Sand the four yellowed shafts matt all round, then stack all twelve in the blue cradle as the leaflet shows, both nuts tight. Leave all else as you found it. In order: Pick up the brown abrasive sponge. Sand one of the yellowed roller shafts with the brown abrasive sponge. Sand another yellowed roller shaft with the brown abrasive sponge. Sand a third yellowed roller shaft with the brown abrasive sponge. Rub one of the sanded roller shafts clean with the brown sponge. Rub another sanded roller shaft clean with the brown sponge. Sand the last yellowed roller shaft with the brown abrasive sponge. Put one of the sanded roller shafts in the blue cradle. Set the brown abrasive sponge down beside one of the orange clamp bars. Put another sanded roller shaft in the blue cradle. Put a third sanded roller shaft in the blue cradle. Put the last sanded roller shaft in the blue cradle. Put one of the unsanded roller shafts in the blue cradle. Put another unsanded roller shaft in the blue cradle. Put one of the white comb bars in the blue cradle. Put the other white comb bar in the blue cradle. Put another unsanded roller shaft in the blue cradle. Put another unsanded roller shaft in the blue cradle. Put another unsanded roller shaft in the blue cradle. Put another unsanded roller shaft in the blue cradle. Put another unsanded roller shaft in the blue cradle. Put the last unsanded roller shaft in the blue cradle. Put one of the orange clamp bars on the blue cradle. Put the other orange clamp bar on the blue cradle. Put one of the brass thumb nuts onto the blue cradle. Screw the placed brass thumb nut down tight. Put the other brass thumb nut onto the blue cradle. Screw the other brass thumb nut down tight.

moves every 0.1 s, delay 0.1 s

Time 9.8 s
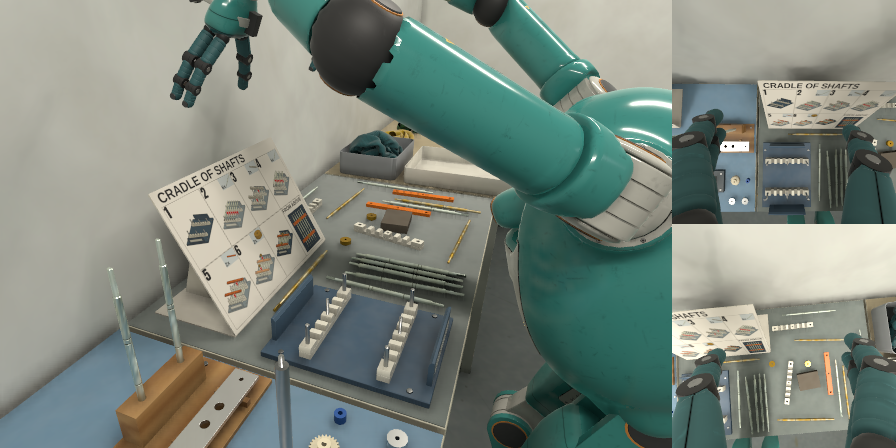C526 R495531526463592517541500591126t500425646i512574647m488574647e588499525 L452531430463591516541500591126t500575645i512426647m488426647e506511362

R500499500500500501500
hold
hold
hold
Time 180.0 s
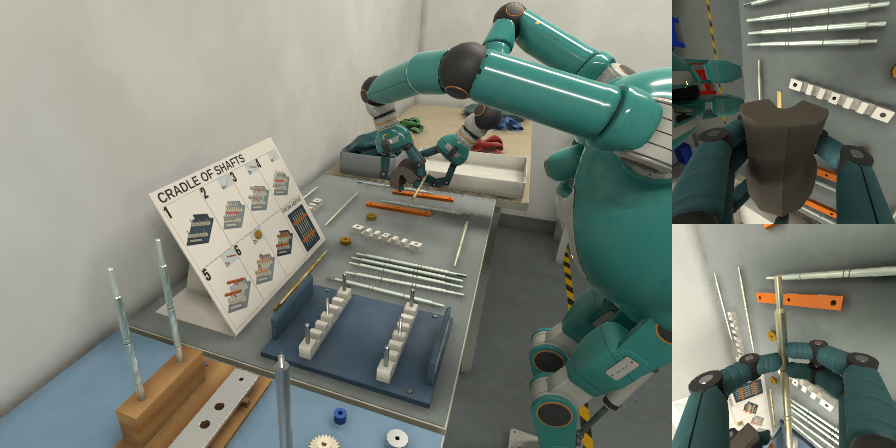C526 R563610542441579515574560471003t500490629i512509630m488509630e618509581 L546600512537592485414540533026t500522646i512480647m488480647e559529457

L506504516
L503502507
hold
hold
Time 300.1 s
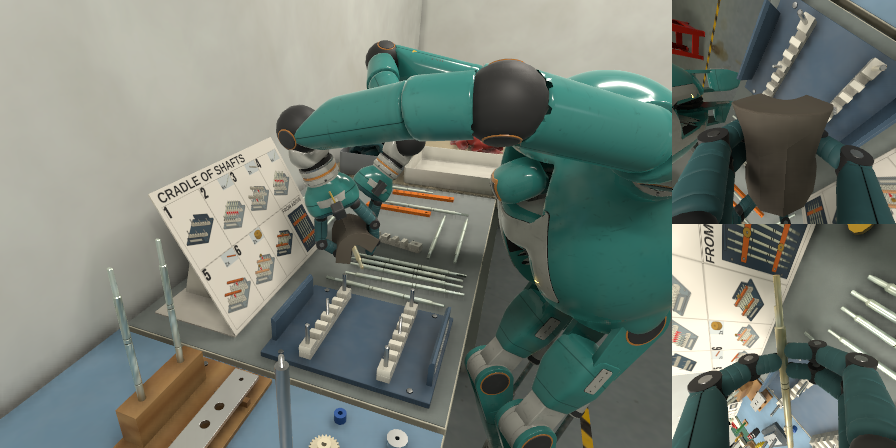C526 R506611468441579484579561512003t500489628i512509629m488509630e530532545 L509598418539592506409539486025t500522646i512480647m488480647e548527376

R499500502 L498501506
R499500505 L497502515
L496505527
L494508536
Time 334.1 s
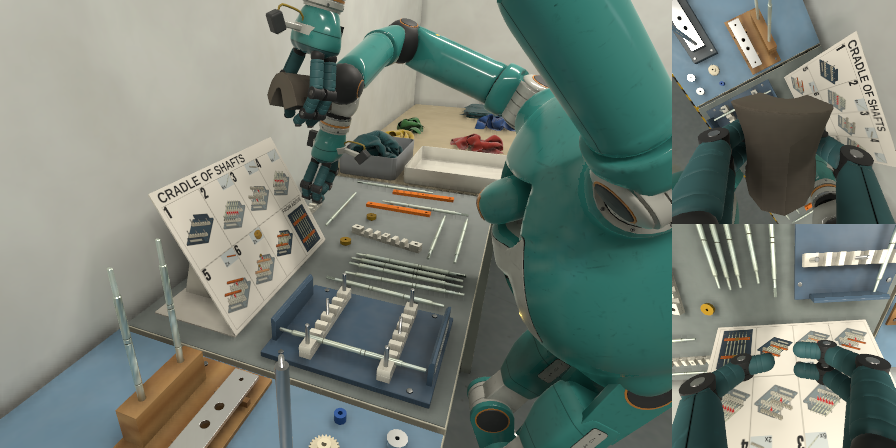C526 R492588465478597505464497407018t500482629i512517631m488517630e541518527 L489538424477597498444489582025t500523646i512480647m488481647e538489360

R486476557501500504500e528495535 L526504553497516493500
R486475558502500505500 L524509551498515494500
R487477557502501505500 L521521544499513495500
R487477557502501505500 L519531538499512495500
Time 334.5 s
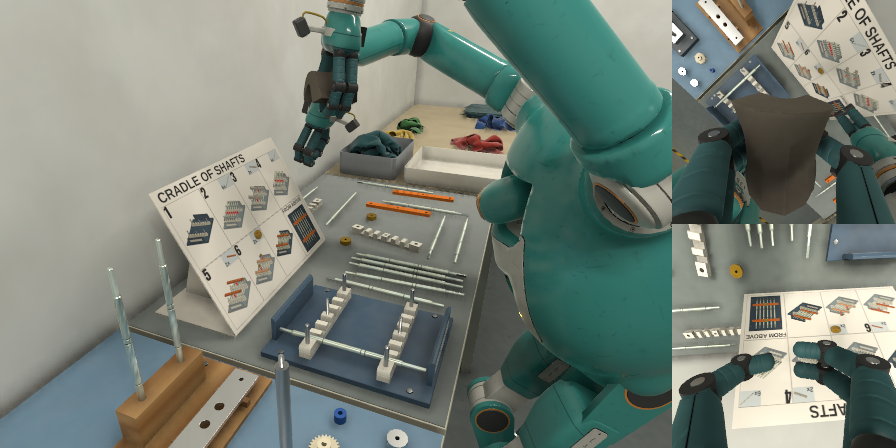C526 R486579487472596506464496407018t500482629i512517631m488517630e550517538 L499541444485599498461496592025t500523646i512480647m488481647e536490374

R486476557502500505500 L515542532500510496500
R486476557502500505500e525498518 L513550527500508497500
R487477556502500505500 L512555524500507497500
R488478551502500504500 L512557522500507497500e490521521
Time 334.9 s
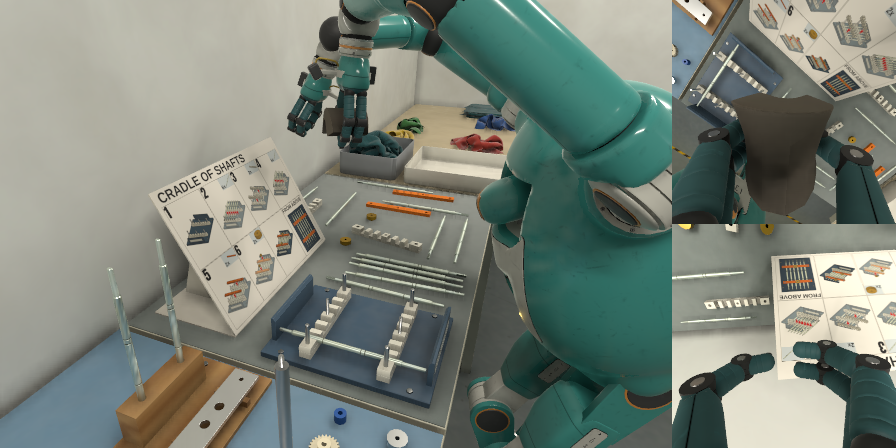C526 R479567515464593508465495407018t500482629i512517631m488517630e563517549 L506564459491600499476499597025t500523646i512480647m488481647e530499388

R491483538501500503500 L511557522500507498500
R495489524501500503500 L511557522500507498500
R498496512 L511558523501507497500
L511557523501507497500
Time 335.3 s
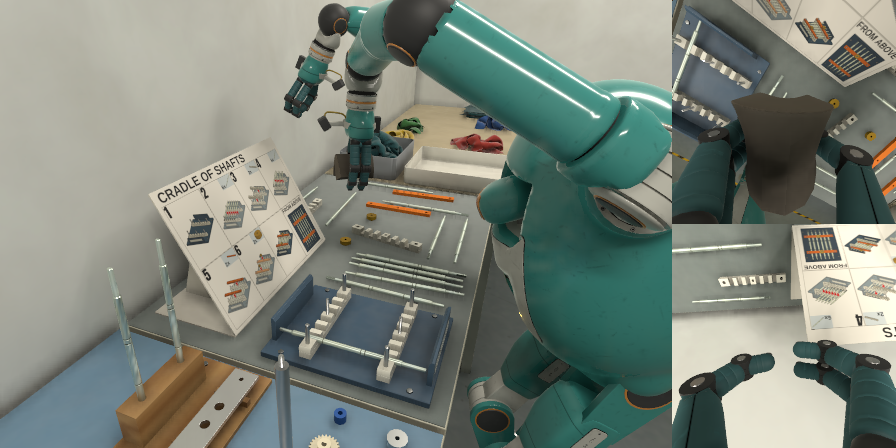C526 R476562527461592509465494406018t500482629i512517631m488517630e567518552 L511589469495600499486500599025t500523646i512480647m488481647e526511398

L512557523500507498500
L512557523500507498500
L511555522501507498500
L510551520501506498500
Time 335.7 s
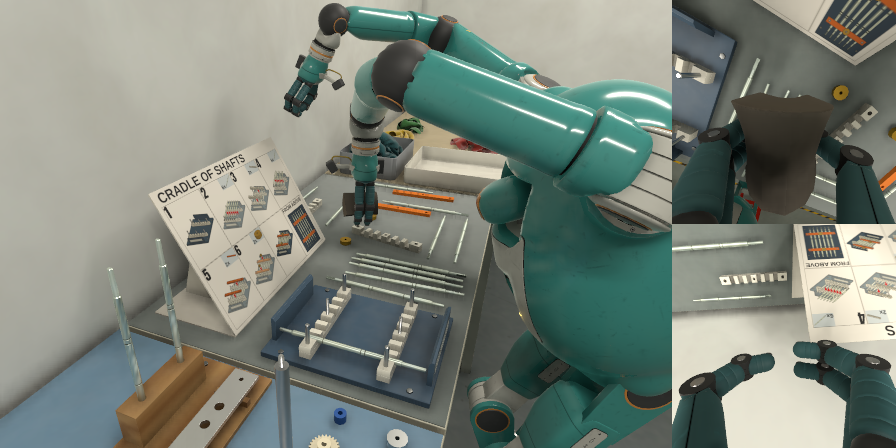C526 R476562527461591509465495406018t500482629i512517631m488517630e567518552 L516614479498600499497501600025t500523646i512480647m488481647e525528410

L508538515501504498500e504528518
L505524509501503499500e504516512
L502511504
hold
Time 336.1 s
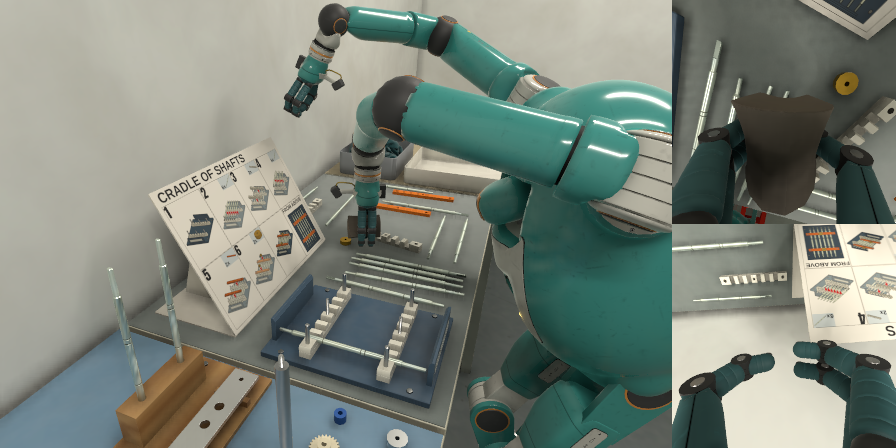C526 R476562527461591509465495406018t500482629i512517631m488517630e567518552 L518625484500600500502500600025t500523646i512480647m488481647e526536416

L500500500
hold
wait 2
B500498497
B499492490
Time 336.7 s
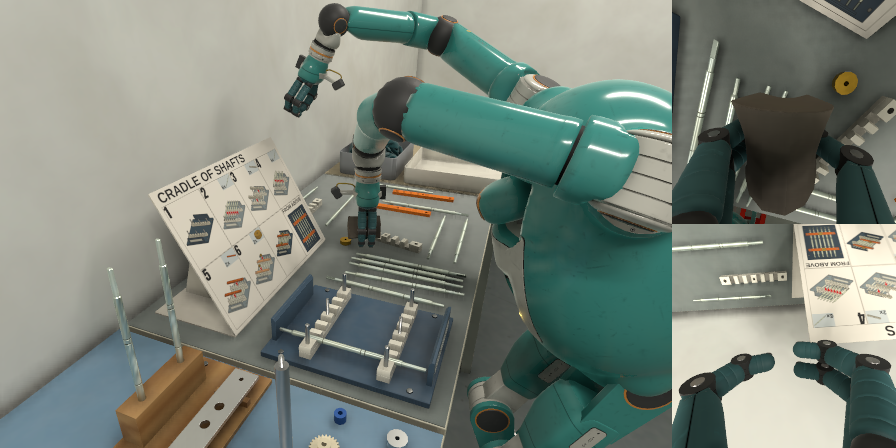C526 R476562527461591510465495407018t500482629i512517631m488517630e567518552 L518625484500600500502500600025t500523646i512480647m488481647e526537416

R500500501 B497485479
B495478469
B494472461
B494469457
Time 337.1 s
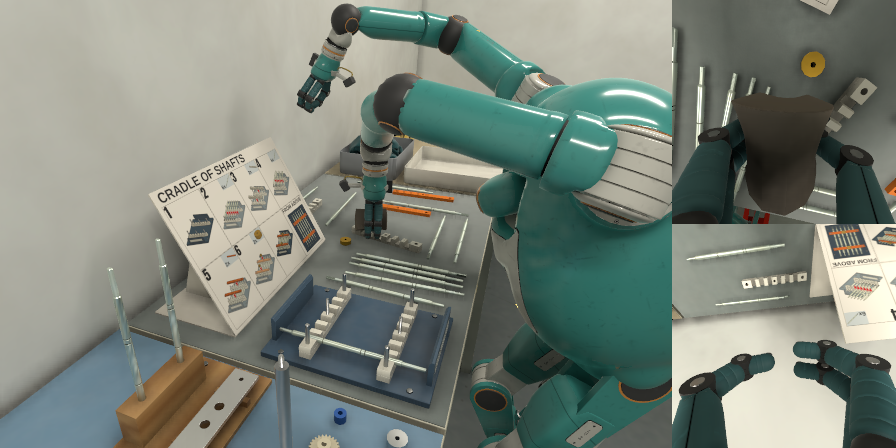C526 R485562543462591512458495409018t500482629i512517631m488517630e575518560 L525625498500600500509500600025t500523646i512480647m488481647e527537426

B494469456
B494470457
B494473461
B496478468
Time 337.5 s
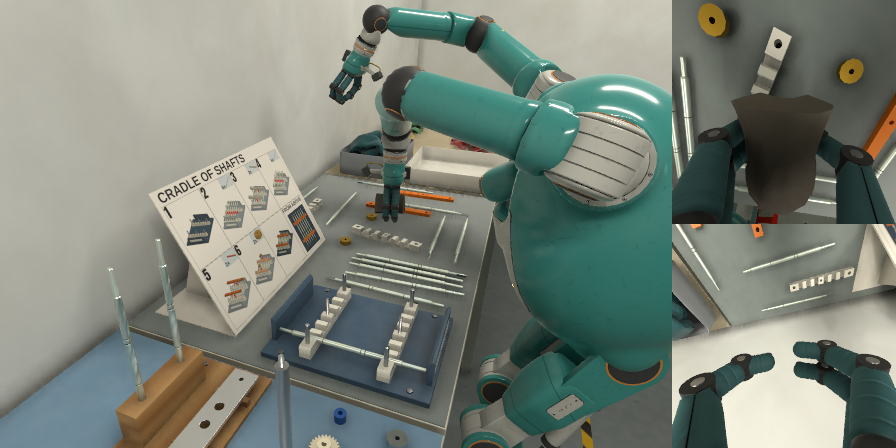C526 R509562575463591518446494416018t500482629i512517631m488517630e603518580 L541625524500600500523500597025t500523646i512480647m488481647e534537456

B497485478
B499493490
hold
hold
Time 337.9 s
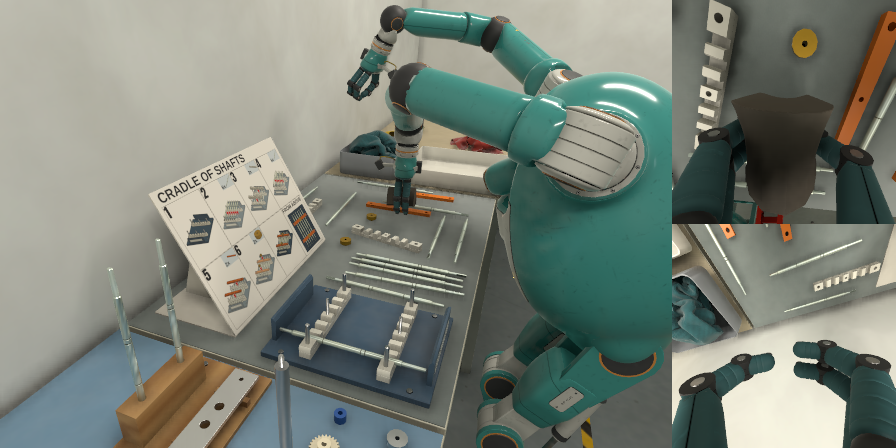C526 R516562583464591519442494418018t500482629i512517631m488517630e610518585 L546625531500600500527500596025t500523646i512480647m488481647e536537464

hold
hold
hold
hold
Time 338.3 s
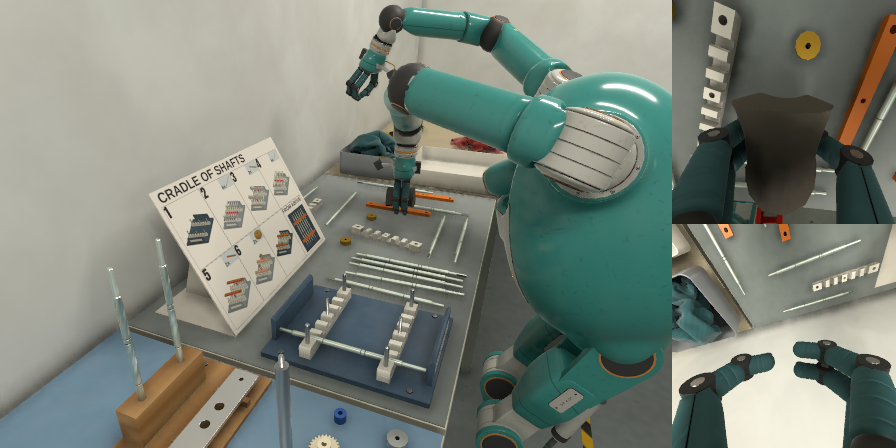C526 R516562583464591519442495418018t500482629i512517631m488517630e610518584 L546625531500600500527500596025t500523646i512480647m488481647e536537463

hold
L499502500
L498506500
L499514500
L500521500
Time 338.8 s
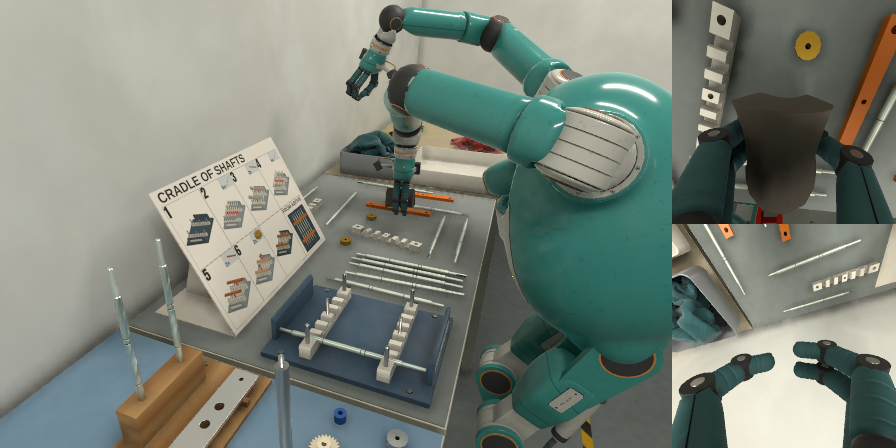C526 R516562583464591519442495418018t500482629i512517631m488517630e610518584 L545627531500600500527500596025t500523646i512480647m488481647e536539464

L500521500
L500517500
L500511500
L500507500
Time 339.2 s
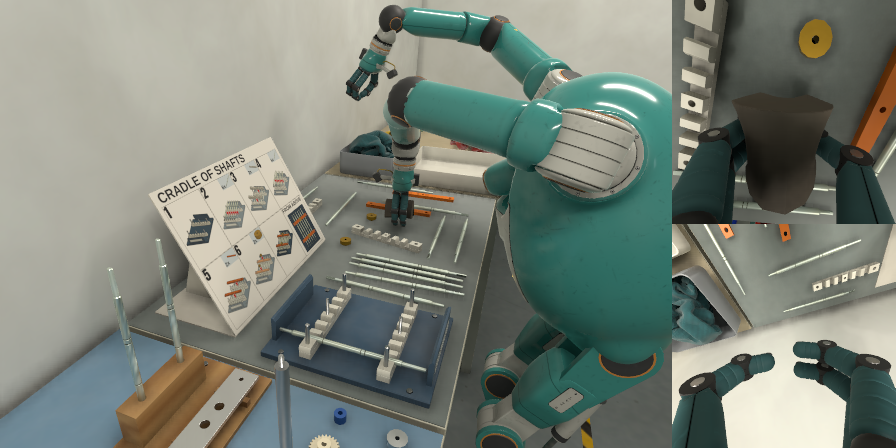C526 R516562583464591519442495418018t500482629i512517631m488517630e610518584 L545636531500600500527500596025t500523646i512480647m488481647e537544465

hold
L500501500
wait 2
Lt500502501i500497501m500497501
Lt500519503i500479503m500479503
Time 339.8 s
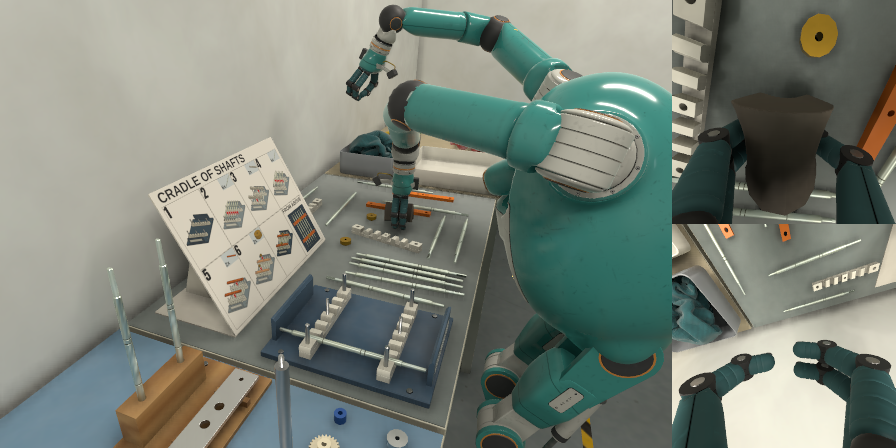C526 R516562583464591519442495418018t500482629i512517631m488517630e610518584 L545637531500600500527500596025t500523646i512480647m488481647e537545465

Lt500538501i500460501m500460501
Lt500540498i500458498m500464499
Lt500533495i500464495m500462495
Lt500523493i500478495m500473493
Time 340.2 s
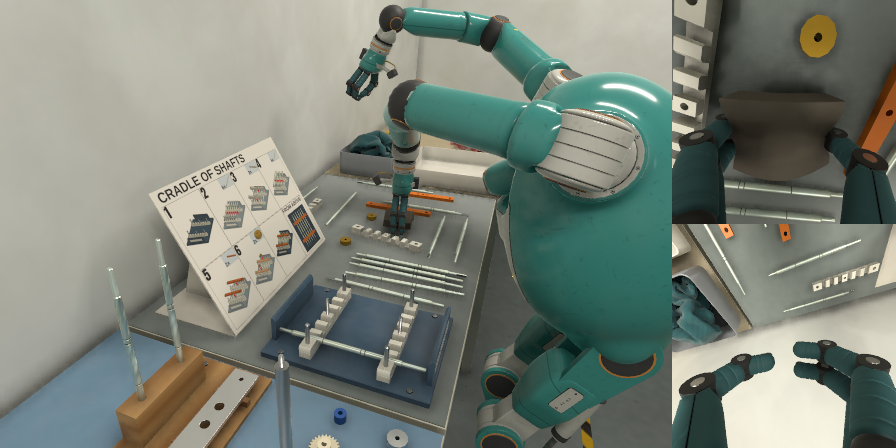C526 R516562583464591519442495418018t500482629i512517631m488517630e610518584 L545637531500600500527500596090t500555648i512447649m488449650e537545465

Lt500507498i500493498m500489497
Lt500499500i500502500m500501500
Lt500495502i500505501
Lt500496501i500503501
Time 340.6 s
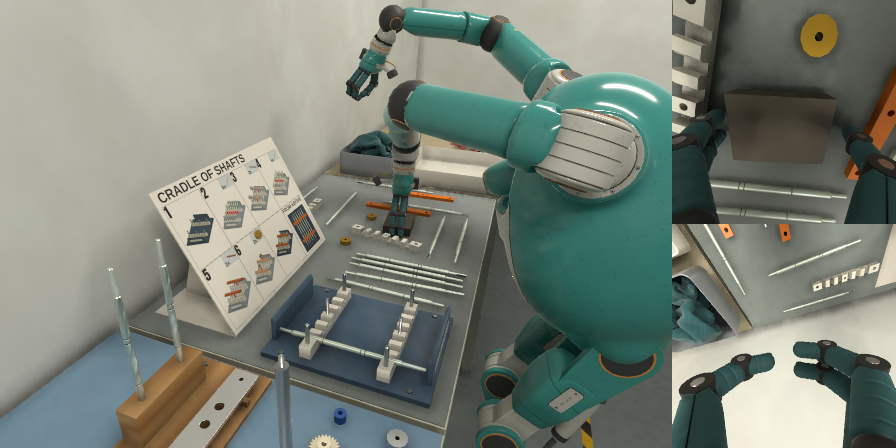C526 R516562583464591519442495418018t500482629i512517631m488517630e610518584 L545637531500600500527500596126t500573644i512429645m488428645e537545465

Lt500498501m500502501
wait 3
L500500501t500506500i500494500m500494500
L500499502
L502499504
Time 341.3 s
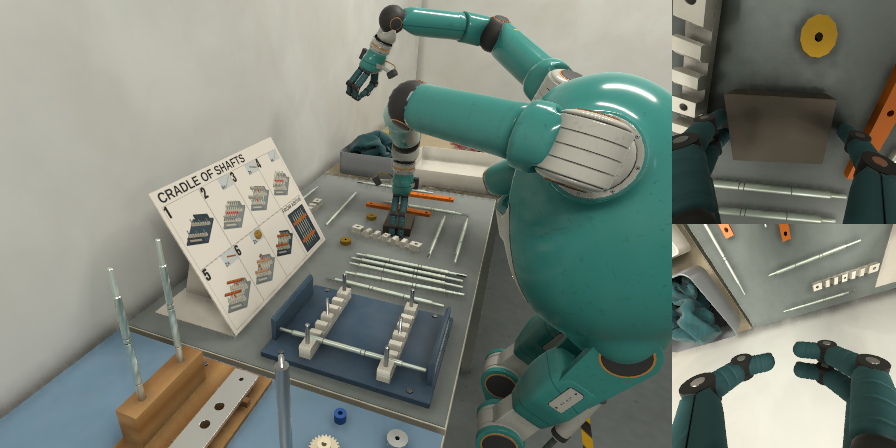C526 R516562583464591519442495418018t500482629i512517631m488517630e610518584 L545637531500600500527500596126t500572646i512429646m488429647e537545465

L502498506t500502500
L502498506
L502498506
L501499505
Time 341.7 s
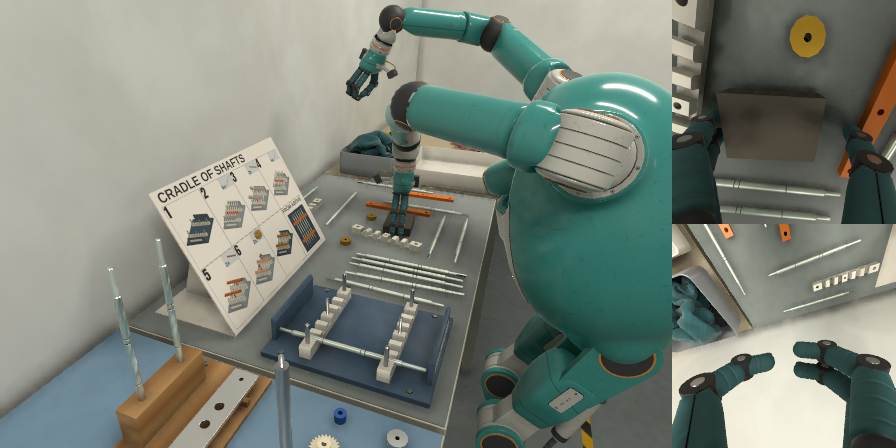C526 R516562583464591519442495418018t500482629i512517631m488517630e610518584 L546636534500600500527500596126t500575645i512426646m488426646e539546467

L501499503
hold
hold
hold
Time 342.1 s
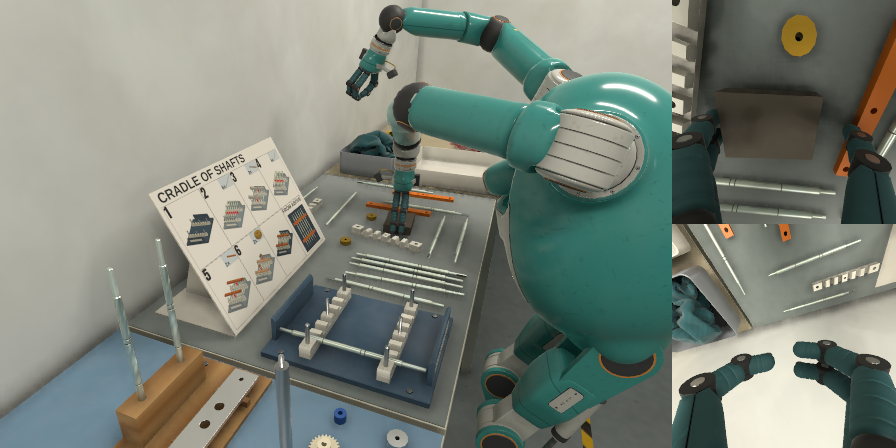C526 R516562583464591519442495418018t500482629i512517631m488517630e610518584 L547636535500600500527500596126t500575646i512426646m488426646e540546467

R499508497498504500500t500499500i500501500m500501500 L499495500
R497517494495509499500 L499488500
R495532489492516498500 L497480497
R493544484489523497500 L494474492500500501500
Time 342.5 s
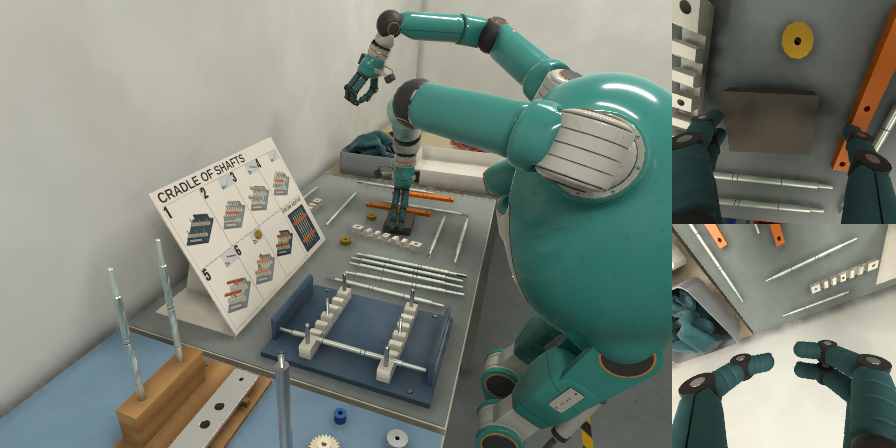C526 R515570580468593517432490428019t500481629i512518631m488518631e607520584 L546631534500600500527500596126t500575646i512426646m488426646e539542466

R491552480487527497500e475512496 L482473481
R490554480487529497500e473514494 L472477468501500502500
R491556479488531496500e471518493 L464479459501500503500
R491556479489531495500e469521491 L462480456501500504500
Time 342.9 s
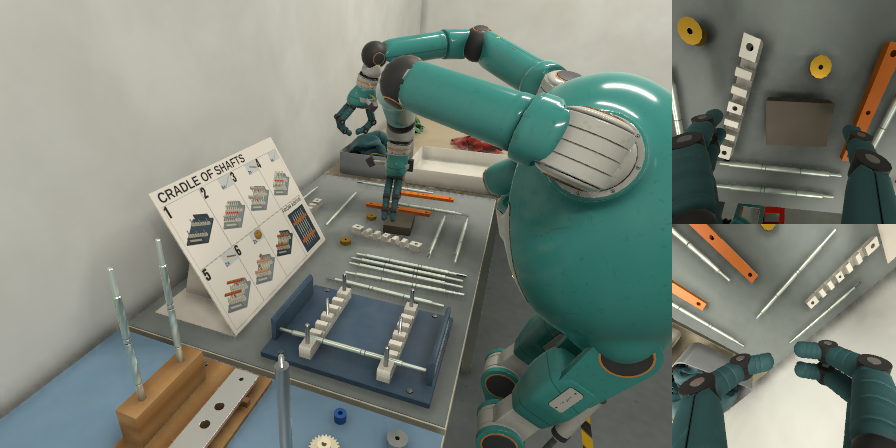C526 R511593571481598511407485466019t500481629i512518631m488518631e595526582 L535620522496600502527499596126t500575646i512426646m488426646e529530454

R491557480490531494500e468524489 L461481455501500503500
R491554481491531494500e469525487 L461480455501500503500
R492554481493530494500e470527485 L461481454501500504500
R492548482495527495500 L461480455501500504500
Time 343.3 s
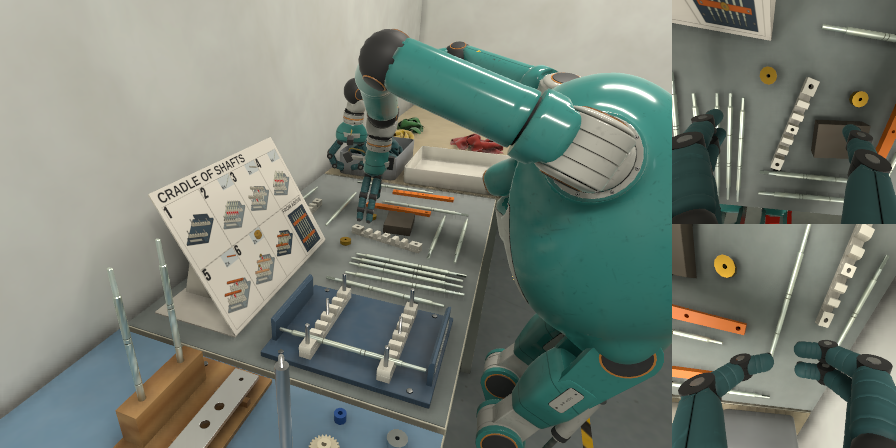C526 R508615564493600504401493507019t500481629i512518631m488518631e585534578 L520613505492600504527498596126t500575646i512426646m488426646e521522438

R495537486496520496500 L461481455501500503500e491483453
R497523492497513497500 L461482455501499503500
R498509497499506499500 L461480455501499504500
R500503499 L461481454500500504500
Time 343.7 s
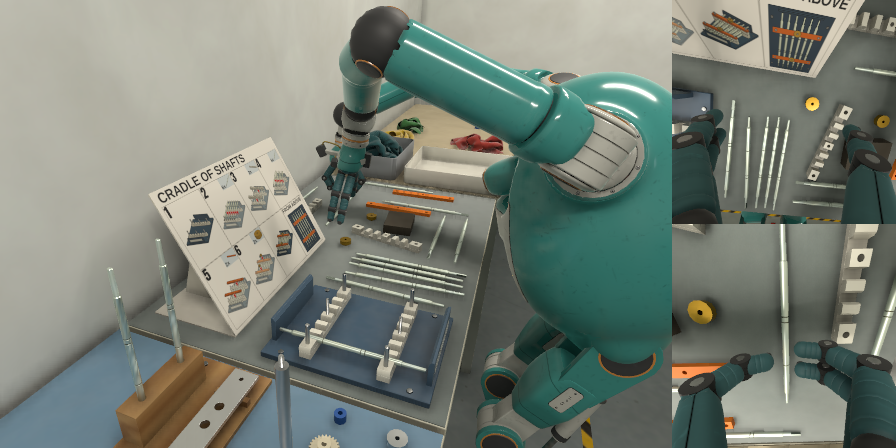C526 R506629558500600500406500534019t500481629i512518631m488518631e576544572 L501603482485599507526498596126t500575646i512426646m488426646e517513411

R500500500500500500500 L461481455501500504500
L461481455501500504500e504495454
L461481455501500504500e506497457
L461480456501500503500e507499461
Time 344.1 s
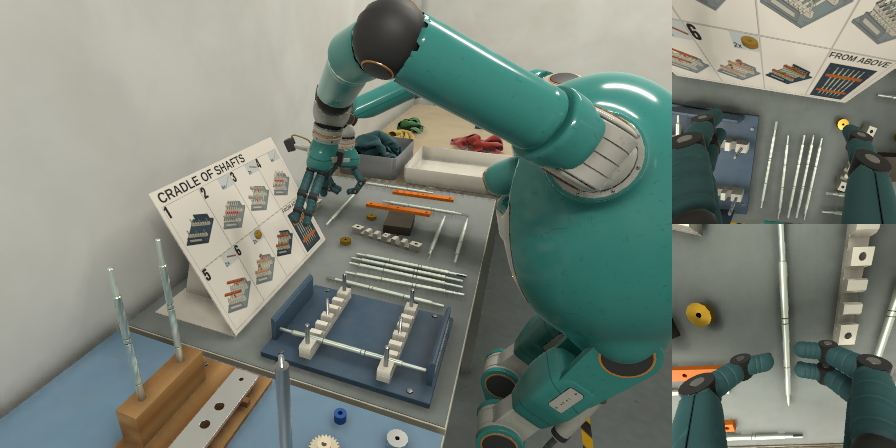C526 R506629558500600500406500534019t500481629i512518631m488518631e575544572 L484594462479597508527497596126t500575646i512426646m488426646e518511391

L462481457501500503500e508500465
L465483460501500504500
L474488469
L483492481500500502500
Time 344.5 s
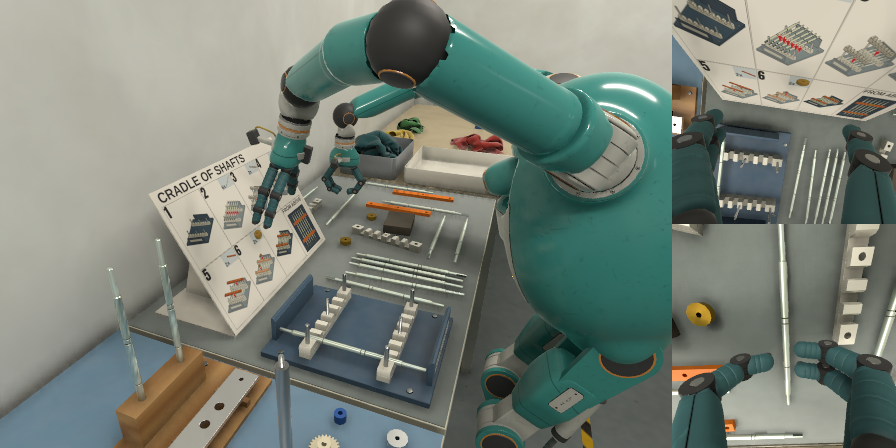C526 R506629558500600500406500534019t500481629i512518631m488518631e576544572 L470587445475596510527497596126t500575646i512426646m488426646e521512378

L492496492
hold
hold
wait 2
R500504500
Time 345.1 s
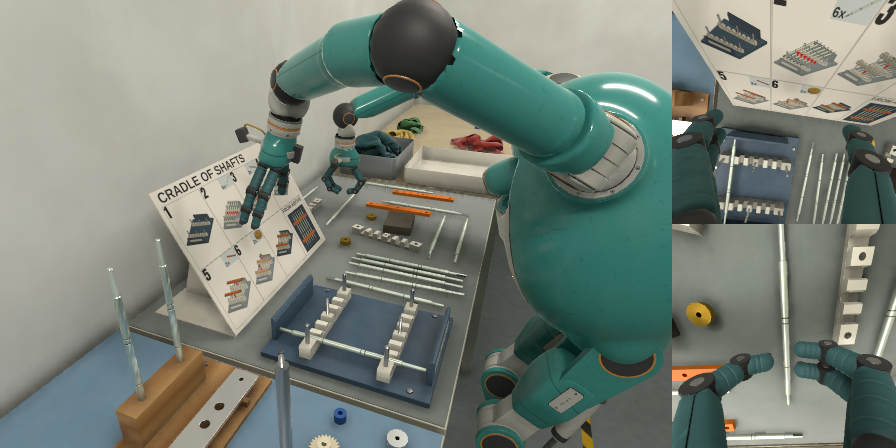C526 R506629558500600500406500534019t500481629i512518631m488518631e575544572 L467586443474596510527497596126t500575646i512426646m488426646e522512376

R499509500
R498517500
R498522500
R498523500
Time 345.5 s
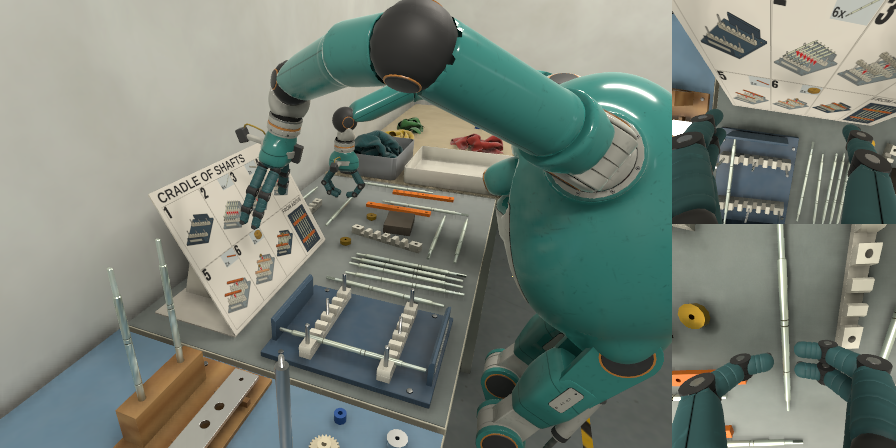C526 R506634558500600500406500534019t500481629i512518631m488518631e574549571 L468586443474596510527497596126t500575646i512426646m488426646e522512376

R499520500
R500515500
R500509500
R500504500
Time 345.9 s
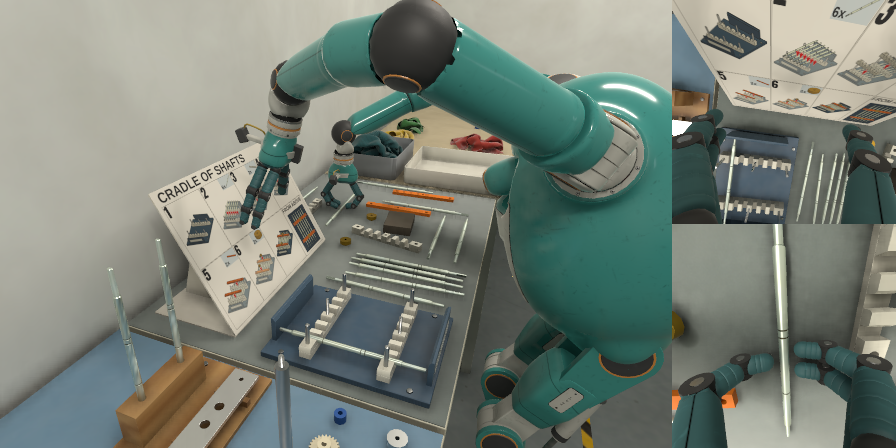C526 R505642558500600500406500534019t500481629i512518631m488518631e573553569 L467586443474596510527497596126t500575646i512426646m488426646e522512376

hold
R500501500500501500500t500504500i500496500m500496500
Rt500505500i500495500m500495500
hold
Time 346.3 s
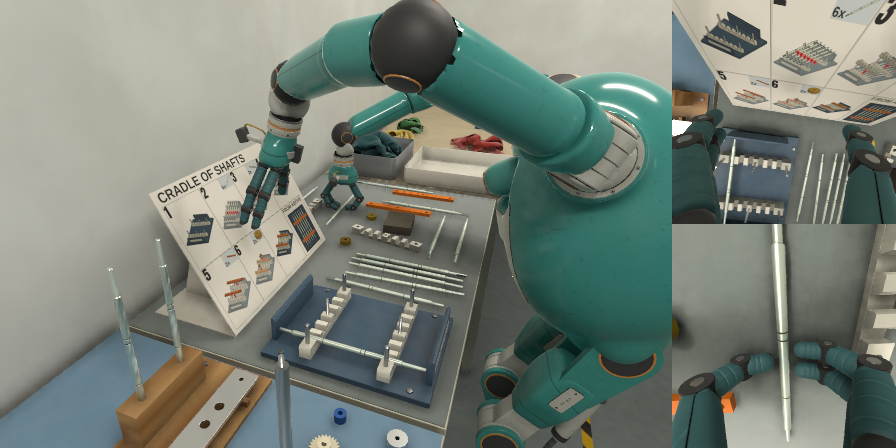C526 R505642558500600500406500535017t500483629i512516630m488516631e573553569 L468586443474596510527497596126t500575646i512426646m488426646e522512376

Rt500503500i500495500m500495500
Rt500503500i500495500m500495500
Ri500495500m500495500
Rt500500501i500498500m500495500
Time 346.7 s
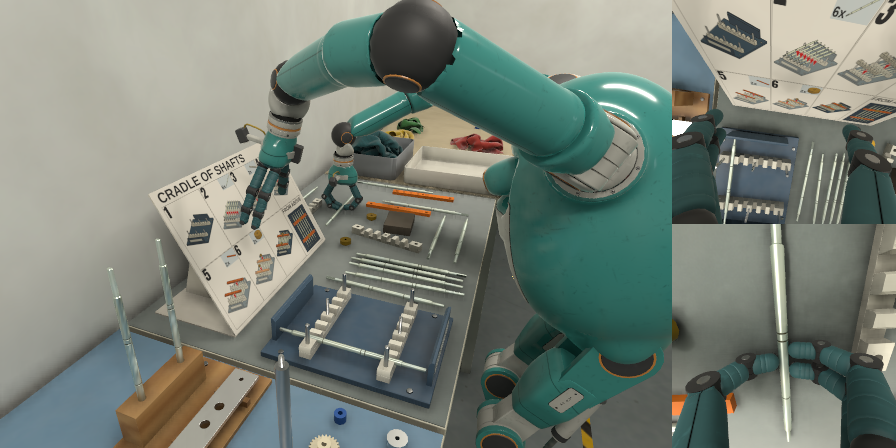C526 R505642558500600500406500535007t500487629i512511630m488511631e573553569 L468586443474596510527497596126t500575646i512426646m488426646e522512376

Rt500505496i500495497m500495497
Rt500512491i500490493m500490493
Rt500518486i500486490m500486490
Rt500516488i500487492
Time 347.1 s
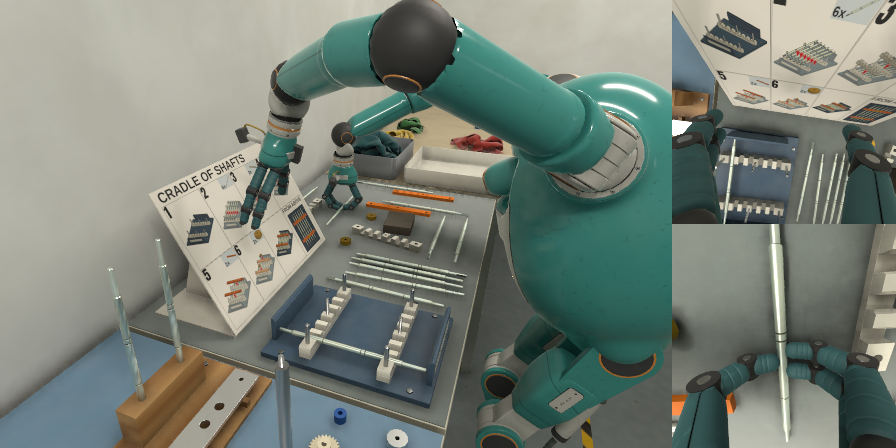C526 R505642558500600500406500535004t500488628i512509629m488509630e573553569 L467586443474596510527497596126t500575646i512426646m488426646e522512376

Rt500517489i500486493m500486492
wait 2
Ri500486492
L499499499
R500498500 L496493496500500501500
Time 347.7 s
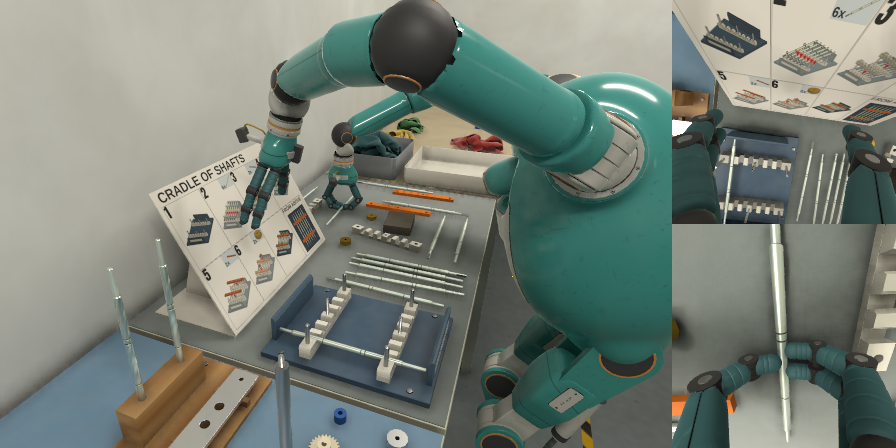C526 R505642558500600500406500535003t500489628i512509630m488509630e573553569 L468586443474596510527497596126t500575646i512426646m488426646e522512376

R500493500e499492500 L493485491500500502500
R499483500500499500500 L487472482500500505500
R499476499500496500500 L482461473500499507500
R500475499500482500500 L479454469500499508500e514491482
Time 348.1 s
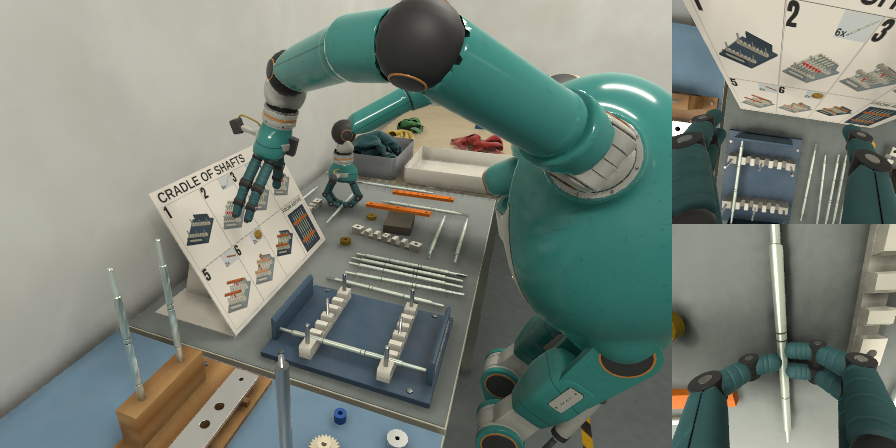C526 R505639558500600500406500535003t500489628i512509630m488509630e573550570 L464580439471595510527498596126t500575646i512426646m488426646e524511373

R500478500500467499500 L477453469500500508500e514491484
R500481500501458499500 L477452469500500508500e512494486
R500484500501455499500 L477453469500499508500e510495489
R500484500500453499500 L478454469499499508500e509496491
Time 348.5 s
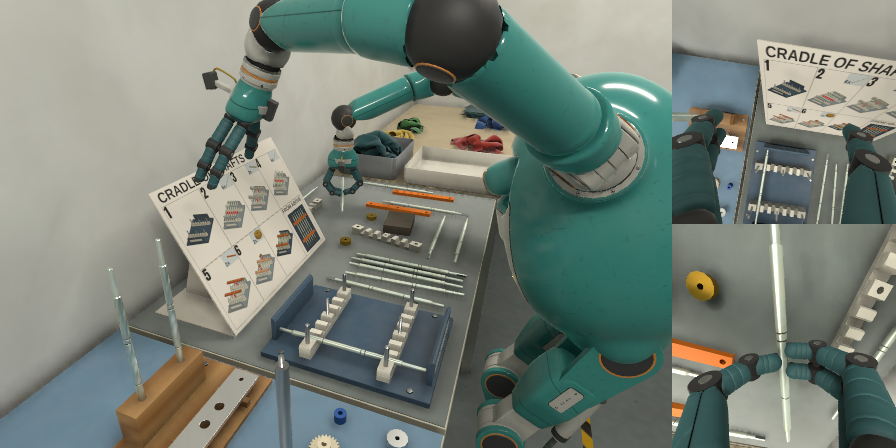C526 R505629558500600500401500484003t500489628i512509630m488509630e575545571 L453556423458590510526501596126t500575646i512426646m488426646e531508364

R499483500500453499500 L480457472499500508500e507495494
R500486499500455499500 L485469479500500506500e505496497
R500486499500458499500 L490480487500500504500
R501490500500468499500 L495491494
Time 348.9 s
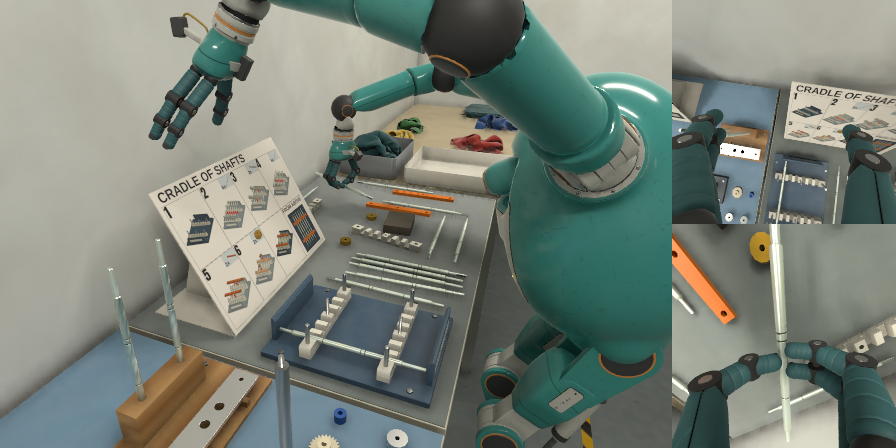C526 R505622558500600500428500431003t500489628i512509630m488509630e576543572 L446541413450586510526504597126t500575646i512426646m488426646e533506362

R500491501500480500500
R500497500500490500500 L500500500
hold
hold
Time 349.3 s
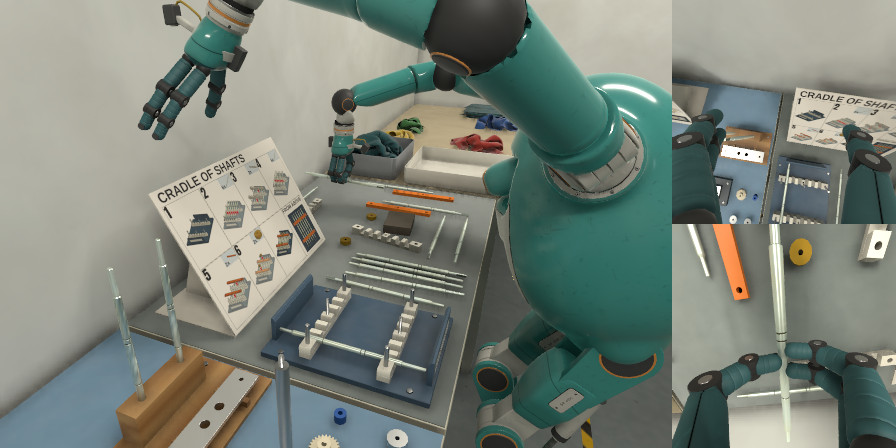C526 R505619558500600500456500410003t500489628i512509630m488509630e577543573 L445539412449585509526505597126t500575646i512426646m488426646e533506363

hold
hold
B498503500
B494508500
B490514500
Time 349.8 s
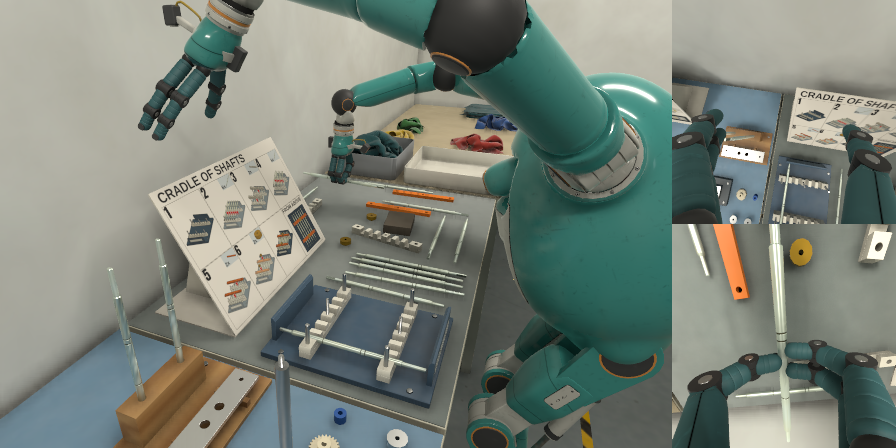C526 R505620557500600500456500410003t500489628i512509630m488509630e577543571 L445539411449585509526505597126t500575646i512426646m488426646e533506361

B486519500
B482524499
B479527499
B476531499
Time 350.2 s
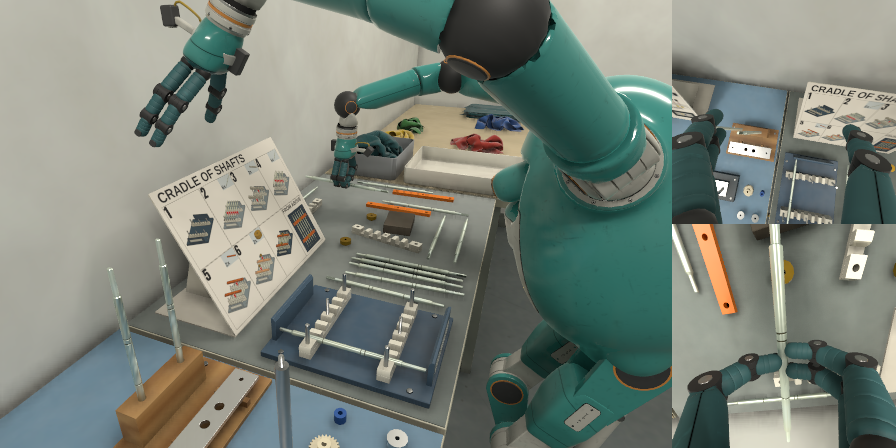C526 R509620547500600500456500410003t500489628i512509630m488509630e581543559 L448539401449585509526505596126t500575646i512426646m488426646e537506349

B475534499
B473535499
B473536499
B473536499
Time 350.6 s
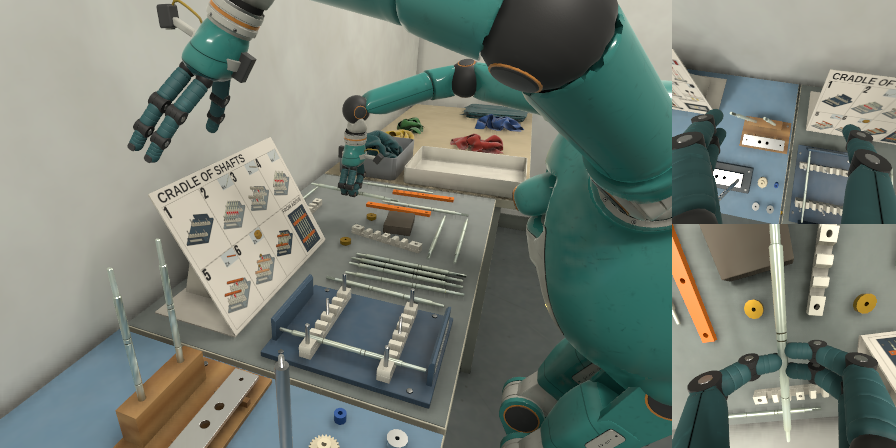C526 R514619529500600500455500411003t500489628i512509630m488509630e586543541 L453539383449585510526505596126t500575646i512426646m488426646e542506331

B473535499
B474533500
B477531500
B480528499
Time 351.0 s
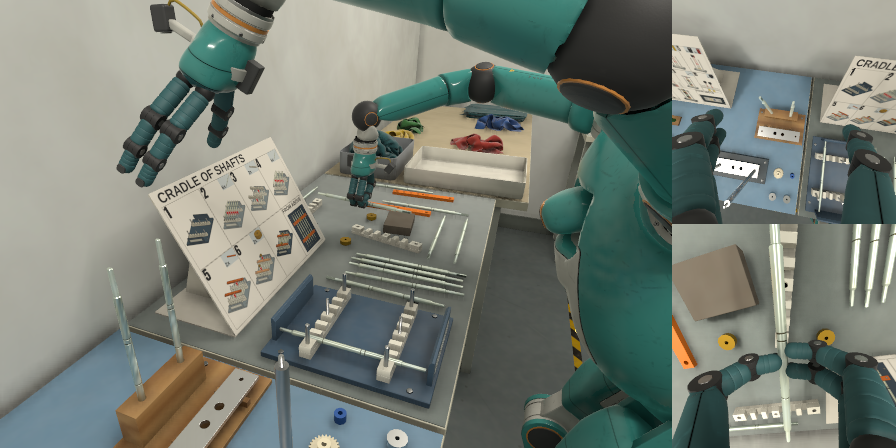C526 R519619513500600500455500411003t500489628i512509630m488509630e591543528 L458539367449585510526505596126t500575646i512426646m488426646e546506318

B482524499
B486519499
B490514500
B493508500
